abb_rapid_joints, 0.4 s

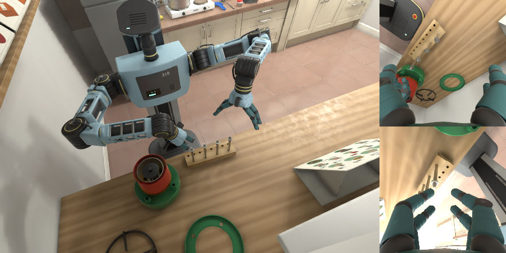R joints 95 29 -87 102 -67 79 42, 392 12 941, -21 34 -91, -86 -51 1, 29, tips 18 -23 132, 19 23 131, -19 23 131, -19 -23 131. L joints 129 60 -107 109 -66 90 88, 447 228 1041, 13 -14 -98, 76 64 1, 112, tips 19 85 120, 19 -85 120, -19 -85 120, -19 85 120. Torso joints 606. Base. Camera 880 -77 1650, -61 15 -78, 35 93 -9
T_ROB_R: MoveAbsJ [94.7,29.5,-86.6,102.4,-66.9,78.9,41.5], vmax, fine, tool0;
T_ROB_R: g_MoveTo 29.2;
T_ROB_R: Set_thumb [18.4,-22.7,131.6];
T_ROB_R: Set_index [18.6,22.7,131.3];
T_ROB_R: Set_middle [-18.6,22.9,131.2];
T_ROB_R: Set_ring [-18.6,-23.1,131.2];
T_ROB_L: MoveAbsJ [129.4,60.2,-106.6,108.6,-66.2,90.2,87.9], vmax, fine, tool0;
T_ROB_L: g_MoveTo 111.7;
T_ROB_L: Set_thumb [19.0,84.9,120.1];
T_ROB_L: Set_index [18.6,-84.7,119.5];
T_ROB_L: Set_middle [-18.6,-84.8,119.7];
T_ROB_L: Set_ring [-18.6,84.6,119.6];
Set_torso [605.6];
Set_base [0.0,0.0,0.0];

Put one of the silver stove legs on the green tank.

T_ROB_R: MoveAbsJ [90.8,20.7,-87.2,94.1,-67.2,79.0,31.2], vmax, fine, tool0;
T_ROB_R: g_MoveTo 29.9;
T_ROB_R: Set_thumb [18.9,-23.4,131.2];
T_ROB_R: Set_index [18.6,23.7,131.6];
T_ROB_R: Set_middle [-18.6,22.6,130.9];
T_ROB_R: Set_ring [-18.6,-23.8,131.5];
T_ROB_L: MoveAbsJ [129.5,60.3,-106.5,108.7,-66.2,90.1,87.9], vmax, fine, tool0;
T_ROB_L: Set_index [18.6,-84.7,119.2];
T_ROB_L: Set_middle [-18.6,-84.8,119.8];
T_ROB_L: Set_ring [-18.6,84.5,119.8];
Set_base [0.1,-0.1,0.0];
